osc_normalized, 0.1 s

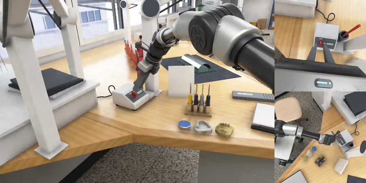R 797 176 123, 38 34 -86, 67 -74 0, 28. Camera -86 342 510, 89 -16 -42, -21 -98 -7

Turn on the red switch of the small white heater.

[0.027, 0.023, -0.064, 0.000, 0.000, -0.007, 0.57]
